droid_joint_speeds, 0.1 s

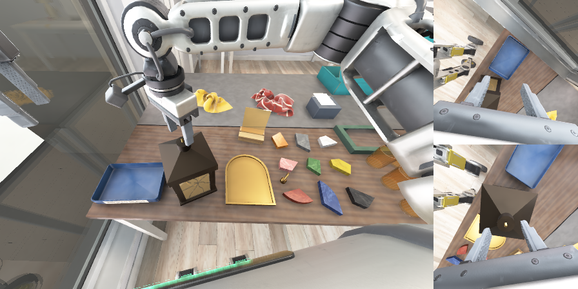R joints 103 11 -92 97 -78 89 -39, 381 24 1078, 0 0 -100, 82 57 0, 58. L joints 129 58 -106 107 114 -100 -30, 392 267 1182, 0 0 -100, 98 20 0, 60. Torso joints 471. Base. Head -11 50. Camera 115 -15 1339, 62 -13 -77, -20 -98 0

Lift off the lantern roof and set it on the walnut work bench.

[-0.17, -0.01, -0.13, 0.05, -0.19, -0.15, 0.04, 0.48, 0.00, 0.01, 0.00, 0.01, 0.00, 0.00, 0.00, 0.45, 0.000, 0.000, 0.000, 0.00, 0.00, 0.00]
